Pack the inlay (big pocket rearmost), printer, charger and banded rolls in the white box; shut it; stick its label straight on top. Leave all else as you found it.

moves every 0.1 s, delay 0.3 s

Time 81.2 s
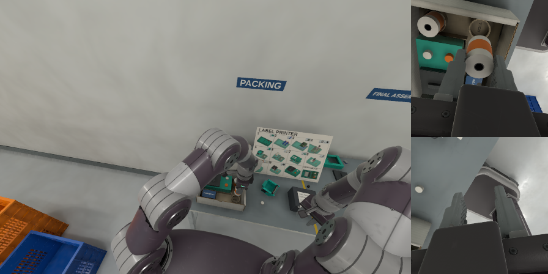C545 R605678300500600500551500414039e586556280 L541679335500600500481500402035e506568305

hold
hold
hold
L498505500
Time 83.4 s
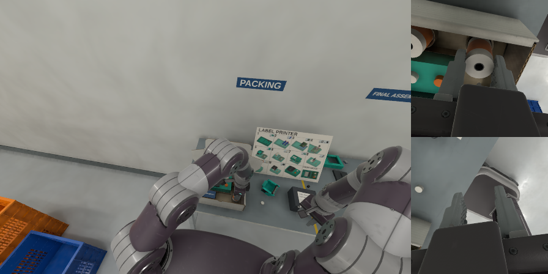C545 R605678300500600500551500414039e586556280 L541698335500600500481500402035e511581310

L499505499
L499505499
L499504499
L499504499
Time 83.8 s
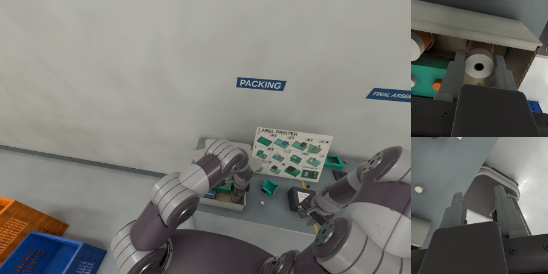C545 R605678300500600500551500414039e586556280 L541700335500600500481500402035e512583310

L499504499
L499504499
hold
hold
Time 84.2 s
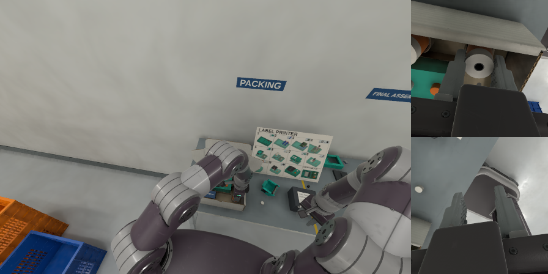C545 R605678300500600500551500414039e586556280 L541702335500600500481500402035e512585310

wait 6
L499499500500500500505
hold
hold
hold
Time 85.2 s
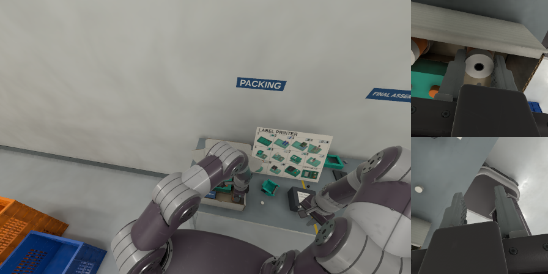C545 R605678300500600500551500414039e586556280 L541703335500600500481500402036e513586311

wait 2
R498497501500497500500 L499491499
R497494504501493500500 L499481499
R495489508501487500500 L498465498
R492485512501481500500 L497451499
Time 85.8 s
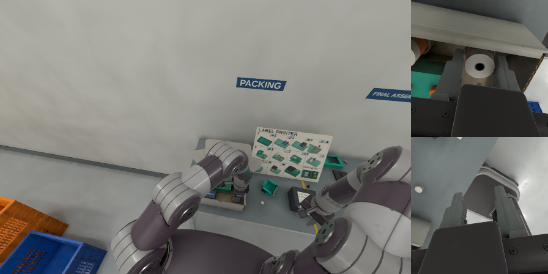C545 R605678300500600500552500415039e585556280 L541702335500600500481500402040e512585310

R490480518502474501500 L494443502500502499500
R489476522502467501497 L490441505500504499500
R487475526502463501500 L486440508499505498500
R486476530503461501500 L483441509498506498497
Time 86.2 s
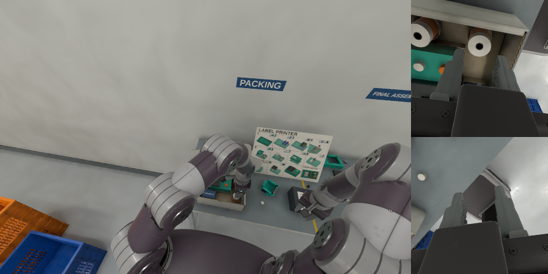C545 R602671307499600502577502436038e581553280 L539680335502600500479501402040e507570307

R485478532504460501500 L480442511498505498500
R485481533504460500496 L478444513499505498500
R484484534503460500500 L474447517501503498500
R483487535504460500500 L468452521502501497500
